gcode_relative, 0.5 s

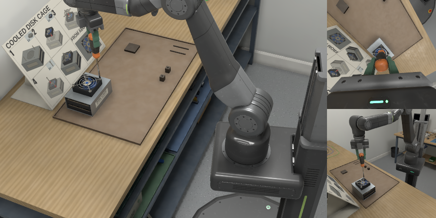R 613 -205 271, 0 0 -100, -62 79 0, 33. Base. Camera 131 1134 1317, 13 -70 -70, -99 -15 -3

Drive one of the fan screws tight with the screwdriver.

G91 G1 X0.5 Y-0.4 Z7.8 A0.0 B0.1 C4.0 S0.1
